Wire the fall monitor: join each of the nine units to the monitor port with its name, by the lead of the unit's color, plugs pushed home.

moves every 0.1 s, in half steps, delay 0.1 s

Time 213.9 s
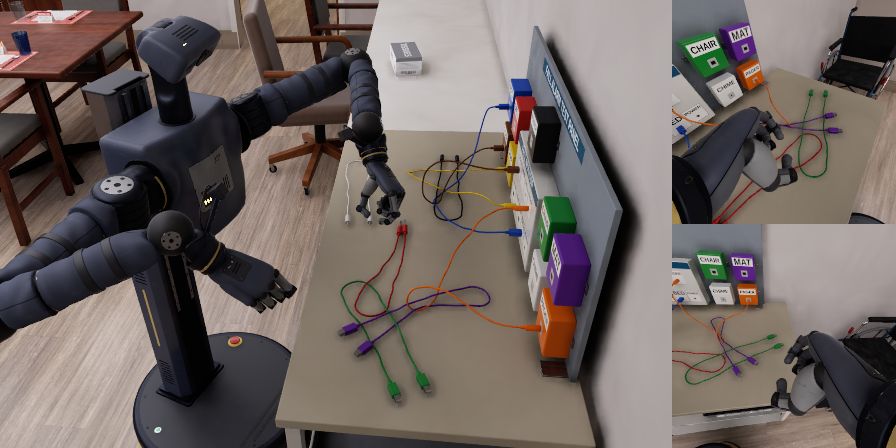C535 R465679458526586543585500448014t517526606i517567608m507543575r490540566l479539560e357660428 L512697530465586463426499568014t517474607i518432608m506456574r490460566l479461559e507647648

L472552384500528500500
L473554385499528502500
L474556388497528500500e527526378
L475560396498528499500
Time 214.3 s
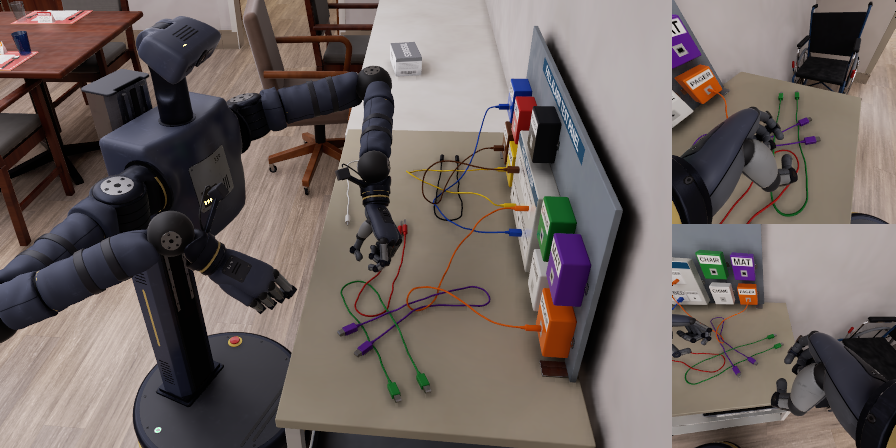C535 R465679458526586543585500448014t517526606i517567608m507543575r490540566l479539560e357661428 L506709505457586471443499582014t517474607i518432608m506456574r490460566l479461559e518650621

L481562411498524499500
L489558444498516499500
L497552478
L502534494498502499500
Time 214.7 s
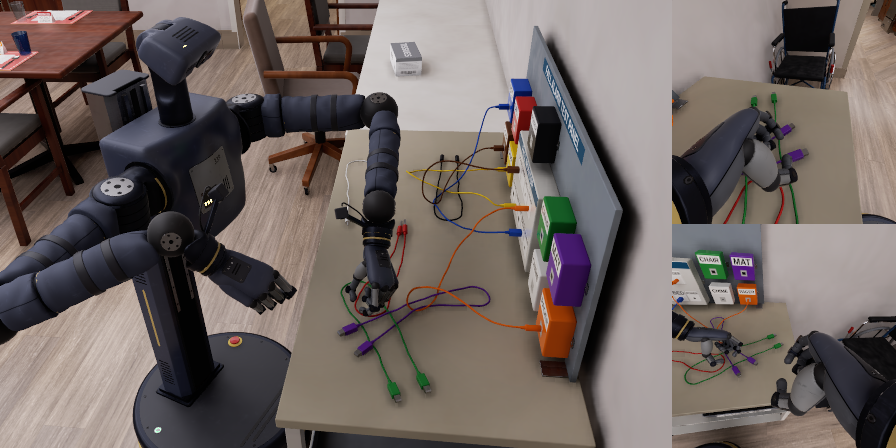C535 R465679457526586543585500448014t517526606i517567608m507543575r490540566l479539560e357661428 L502722489453586478456499590014t517474607i518432608m506456574r490460566l479461559e520659600

L501518498
L501508498
hold
hold
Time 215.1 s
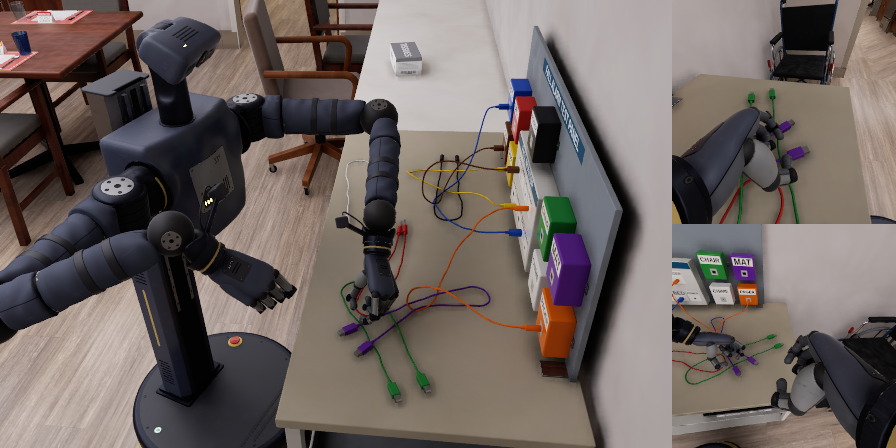C535 R465679458526586543585500448014t517526606i517567608m507543575r490540566l479539560e357661428 L502726489454586478457500590014t517474607i518432608m506456574r490460566l479461559e520663599

hold
L491516498501496496500
L484532495502492494500e498486479
L484536495502494494500
L491532496502496497500
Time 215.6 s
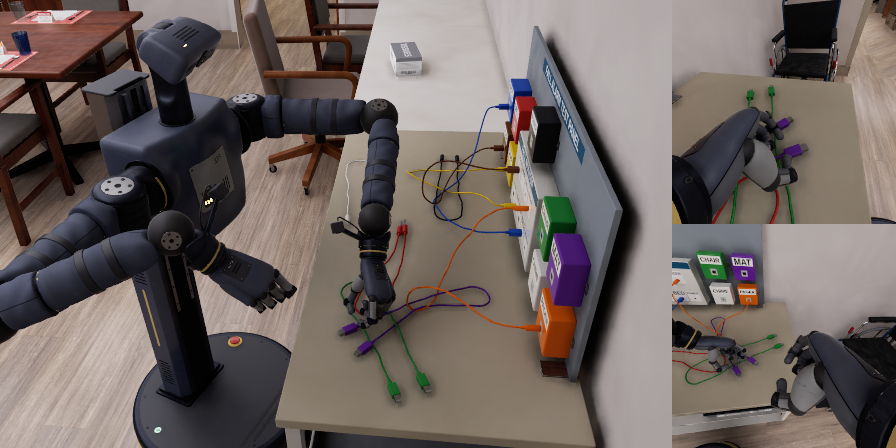C535 R466679458526586543585500448014t517526606i517567608m507543575r490540566l479539560e357661428 L500729488456587477454500589014t517474607i518432608m506456574r490460566l479461559e520661596

L496526499501498498500
L500516500
L500510500
hold
